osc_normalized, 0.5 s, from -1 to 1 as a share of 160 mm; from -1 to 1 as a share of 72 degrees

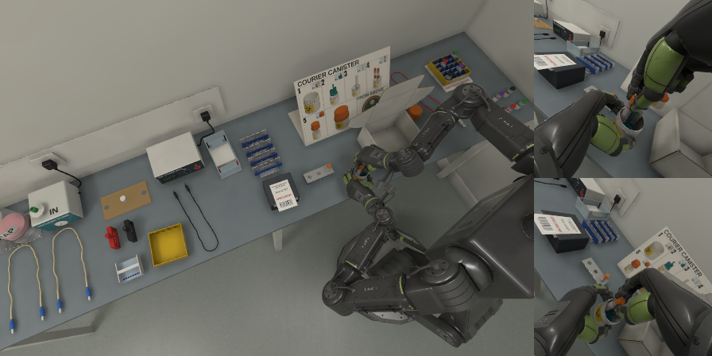R 427 39 171, 4 -4 -100, 99 12 4, 7, tips 15 35 124, 24 57 126, 7 56 125, -10 43 56, -22 42 51. L 421 33 108, 44 -73 -52, -85 -53 3, 48, tips 15 -16 124, 24 -78 125, 6 -78 125, -10 -43 56, -22 -42 51. Base. Camera 264 553 1183, 32 -20 -93, -62 -79 -4

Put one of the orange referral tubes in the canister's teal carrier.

[0.000, -0.001, -0.078, 0.000, 0.000, 0.000, 1.00, 0.000, 0.000, 0.000, 0.000, 0.000, 0.000, 0.000, 0.000, 0.000, 0.000, 0.000, 0.000, 0.000, 0.000, 0.000, 0.000, 0.000, 0.000, 0.000, 0.000, 0.000, 0.31, 0.000, 0.000, 0.000, 0.000, 0.000, 0.000, 0.000, 0.000, 0.000, 0.000, 0.000, 0.000, 0.000, 0.000, 0.000, 0.000, 0.000, 0.000]
